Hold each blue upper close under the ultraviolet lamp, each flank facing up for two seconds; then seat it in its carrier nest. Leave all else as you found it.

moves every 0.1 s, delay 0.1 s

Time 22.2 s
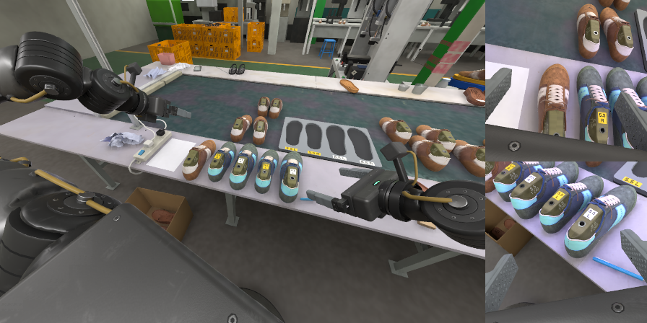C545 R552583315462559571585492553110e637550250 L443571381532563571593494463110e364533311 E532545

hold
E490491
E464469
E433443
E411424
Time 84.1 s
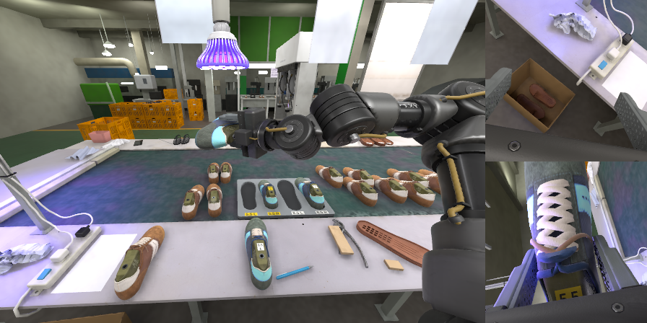C526 R487529365427508568509600498056e600515330 L343578266459563567583494556110e357540161 E476526

R499484496502501507500
R500492498
hold
R500498499501500501500
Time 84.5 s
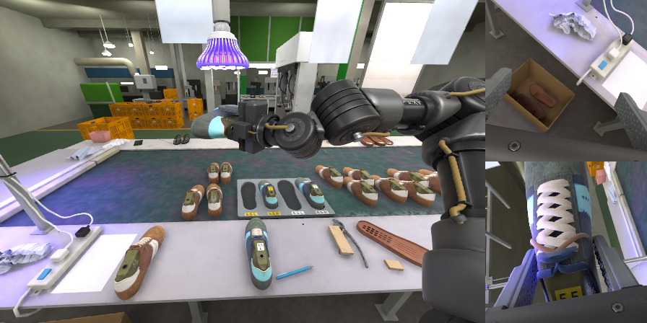C526 R486524363428501569501600500056e599514330 L343578266459563566583494556110e357540161 E476526

hold
hold
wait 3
R501498498
hold
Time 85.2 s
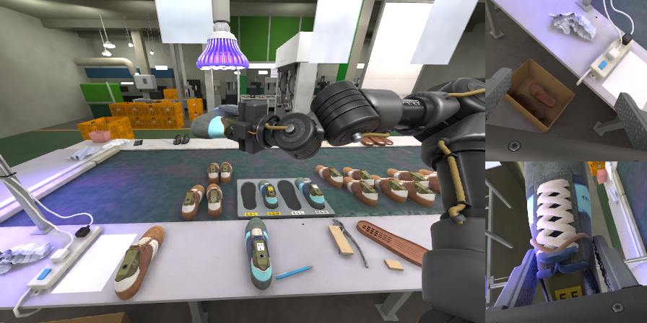C526 R486524363428500569500600500056e599514330 L343578266459563567583494556110e357540161 E476526

hold
hold
hold
hold
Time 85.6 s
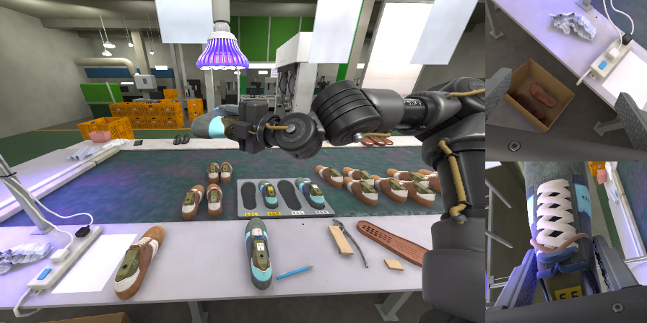C526 R486523363428500569500600500056e599514330 L343578266459563567583494556110e357540161 E476526

hold
hold
hold
hold
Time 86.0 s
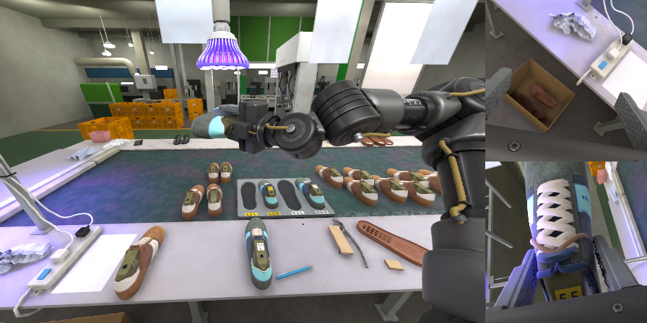C526 R486523363428500569500600500056e599514330 L343578266459563567583494556110e357540161 E476526

hold
hold
hold
hold
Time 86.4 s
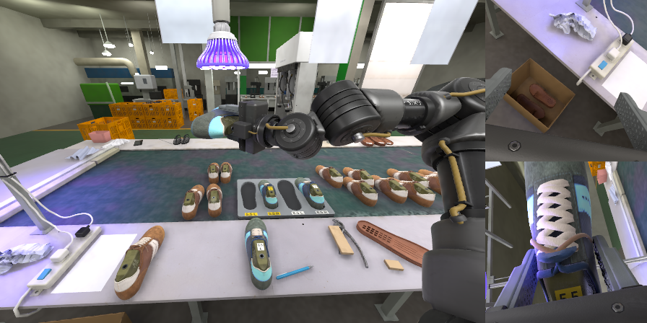C526 R486523363428500569500600500056e599514330 L343578266459563567583494556110e357540161 E476526

hold
hold
hold
hold
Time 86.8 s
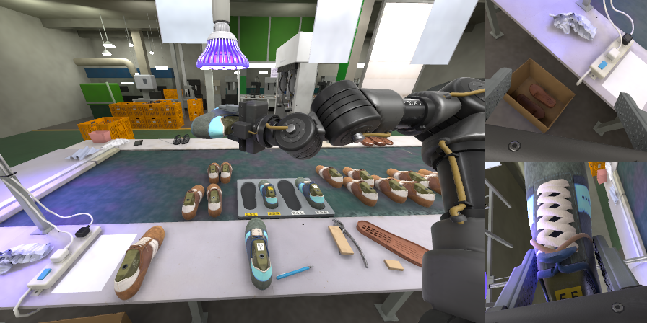C526 R486523363428500569500600500056e599514330 L343578266459563567583494556110e357540161 E476526

hold
hold
hold
hold
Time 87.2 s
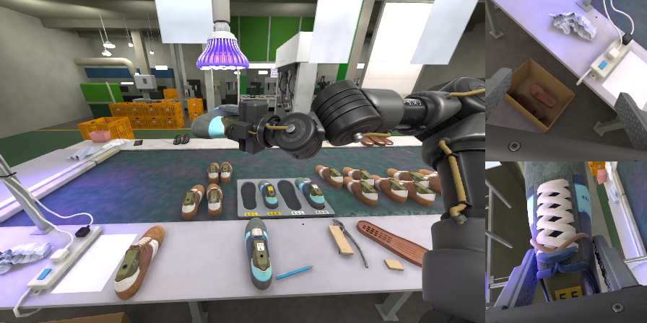C526 R486523363428500569500600500056e599514330 L343578266459563567583494556110e357540161 E476526

hold
R500500499
R500505499503500497500
R500511499507500494500
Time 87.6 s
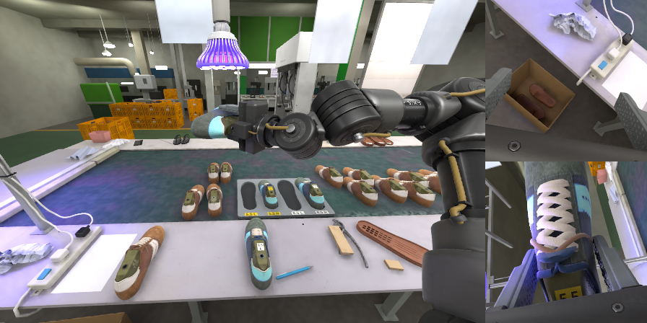C526 R486524363428500569500600500056e599514330 L343578266459563567583494556110e357540161 E476526

R500516499511500491500
R500517500515500487500
R500512500523500479500e499507504
R500505499530500471500e499502502
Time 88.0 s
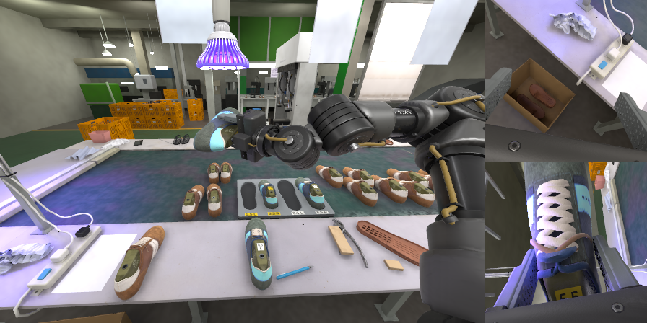C526 R486530363428500569513598515056e599518333 L343578266459563567583494556110e357540161 E476526

R500500498536500466500e499502502
R500500498539500464500
R501501500541501463500
R501501501541501463500e499503502
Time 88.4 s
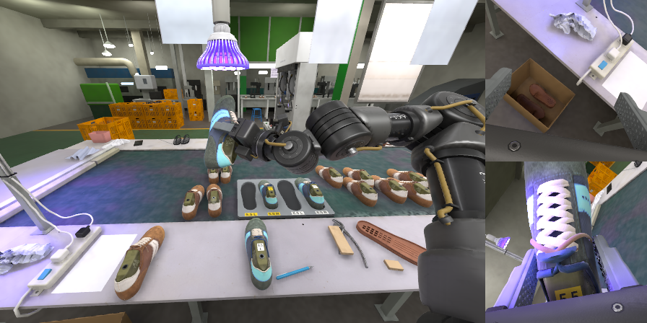C526 R486532363428500569553564555056e599520334 L343578266459563567583494556110e357540161 E476526

R500500500540500462500
R500498499540500462500
R500497499541501462500
R501497499541501463500
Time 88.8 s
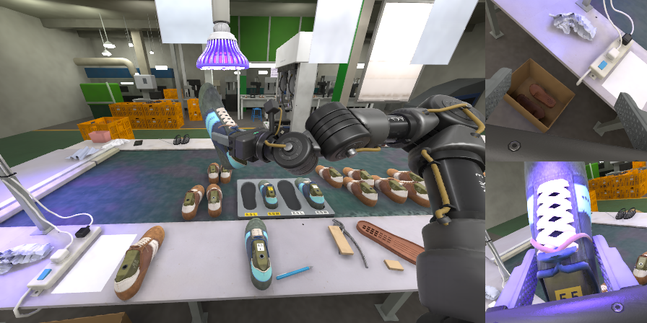C526 R486532363428501569569490572056e598521335 L343578266459563567583494556110e357540161 E476526

R500497500540500463500e500501500
R500497500540500463500
R501496499539500465500
R501495499535500468500
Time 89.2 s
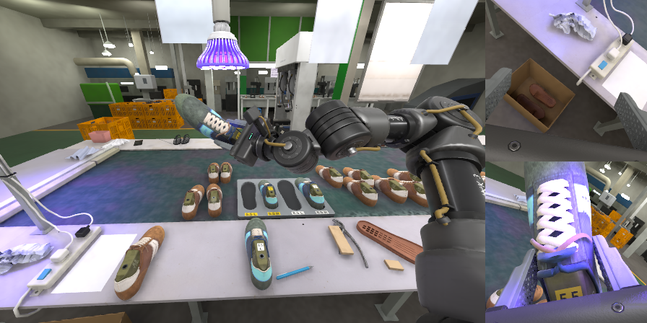C526 R486531363428500569543422546056e598522335 L343578266459563566583494556110e357540161 E476526

R500489500528501475500
R500483499520501483500
R500481498513500489500e501487493
R500482498509500492500
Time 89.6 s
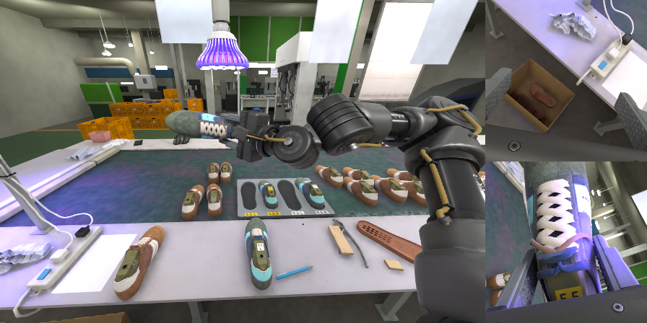C526 R486528363428500570509401509056e597521335 L343578266459563566583494556110e357540161 E476526

R501488499505500495500
hold
hold
R500499500501500501500
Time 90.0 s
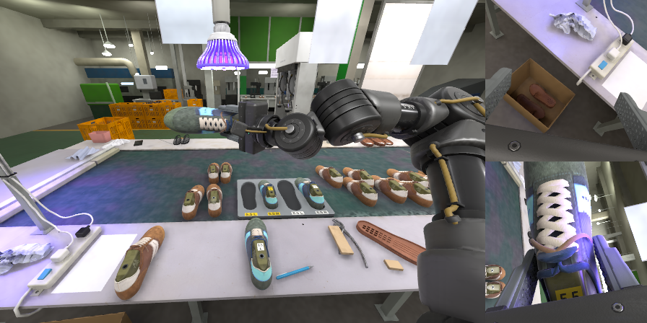C526 R486524363428500569500400501056e598518333 L343578266459563567583494556110e357540161 E476526

hold
hold
hold
hold
